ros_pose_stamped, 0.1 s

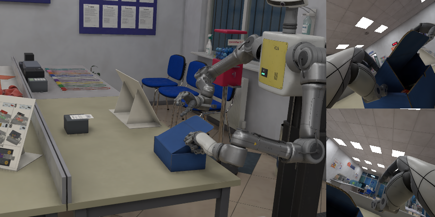R 547 -58 200, 67 60 -43, 47 11 88, 29, tips 13 19 134, 17 82 136, 7 47 80, -11 44 71. L 577 192 101, 29 -76 -58, -50 40 -77, 15, tips 16 -34 131, 16 -84 136, 7 -47 78, -11 -44 69. Base. Camera 1156 1678 667, -28 -93 -25, -96 28 5
right_pose: {position: {x: 0.5473, y: -0.0576, z: 0.2004}, orientation: {x: 0.433, y: 0.727, z: 0.509, w: 0.159}}
right_gripper: {position: 0.0293}
right_thumb: {thumb_x: 0.0134, thumb_y: 0.0191, thumb_z: 0.1342}
right_index: {index_x: 0.0166, index_y: 0.0821, index_z: 0.1357}
right_middle: {middle_x: 0.0069, middle_y: 0.0471, middle_z: 0.0803}
right_ring: {ring_x: -0.0106, ring_y: 0.0435, ring_z: 0.0714}
left_pose: {position: {x: 0.5766, y: 0.1917, z: 0.1012}, orientation: {x: -0.302, y: 0.837, z: -0.456, w: 0.009}}
left_gripper: {position: 0.0153}
left_thumb: {thumb_x: 0.0161, thumb_y: -0.0339, thumb_z: 0.1314}
left_index: {index_x: 0.0164, index_y: -0.0839, index_z: 0.1356}
left_middle: {middle_x: 0.0070, middle_y: -0.0469, middle_z: 0.0783}
left_ring: {ring_x: -0.0107, ring_y: -0.0439, ring_z: 0.0693}
base: {forward: 0.0000, left: 0.0000, turn_left: 0.000}

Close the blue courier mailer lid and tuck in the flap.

right_pose: {position: {x: 0.5475, y: -0.0542, z: 0.2023}, orientation: {x: 0.433, y: 0.727, z: 0.509, w: 0.158}}
right_gripper: {position: 0.0291}
right_thumb: {thumb_x: 0.0140, thumb_y: 0.0206, thumb_z: 0.1343}
right_index: {index_x: 0.0166, index_y: 0.0806, index_z: 0.1357}
right_middle: {middle_x: 0.0069, middle_y: 0.0472, middle_z: 0.0800}
right_ring: {ring_x: -0.0106, ring_y: 0.0437, ring_z: 0.0708}
left_pose: {position: {x: 0.5778, y: 0.1900, z: 0.0962}, orientation: {x: -0.302, y: 0.837, z: -0.456, w: 0.008}}
left_gripper: {position: 0.0274}
left_thumb: {thumb_x: 0.0131, thumb_y: -0.0209, thumb_z: 0.1336}
left_index: {index_x: 0.0165, index_y: -0.0816, index_z: 0.1356}
left_middle: {middle_x: 0.0070, middle_y: -0.0470, middle_z: 0.0779}
left_ring: {ring_x: -0.0107, ring_y: -0.0439, ring_z: 0.0694}
base: {forward: -0.0001, left: 0.0000, turn_left: 0.000}
